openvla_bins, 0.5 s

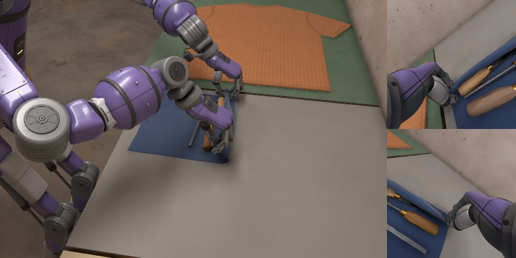R 55 34 974, 2 79 62, 98 10 -15, 0, tips 14 43 124, 22 52 126, 6 53 125, -12 47 122. L 101 -101 1198, 1 78 62, -98 -10 15, 12, tips 15 -32 124, 21 -60 125, 4 -57 125, -13 -56 122. Base. Camera 1508, 1 -78 -62

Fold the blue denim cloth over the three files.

128 128 128 128 128 128 0 128 128 128 128 128 128 128 128 128 128 128 128 127 127 128 128 128 129 0 128 123 128 128 134 128 128 134 128 128 133 128 128 128 128
